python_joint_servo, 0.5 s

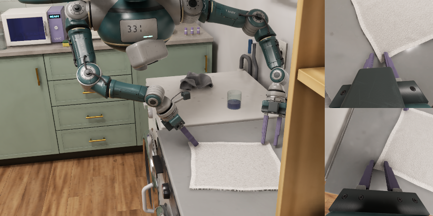R joints 41 0 -84 72 -120 50 -32, 237 158 18, -8 57 -82, 99 14 0, 30. L joints 33 79 -81 74 143 -25 -81, 301 414 18, 43 -26 -87, -53 -85 0, 30. Torso joints 667. Camera 1396 -93 661, -91 12 -40, 14 99 -4
right.servo_j([0.722, -0.002, -1.468, 1.264, -2.100, 0.868, -0.559])
right.gripper.move(0.030)
left.servo_j([0.571, 1.381, -1.422, 1.296, 2.495, -0.435, -1.422])
left.gripper.move(0.030)
torso.move(0.667)

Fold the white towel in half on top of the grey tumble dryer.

right.servo_j([0.721, -0.009, -1.466, 1.238, -2.089, 0.858, -0.581])
right.gripper.move(0.020)
left.servo_j([0.555, 1.376, -1.420, 1.306, 2.505, -0.418, -1.429])
left.gripper.move(0.000)
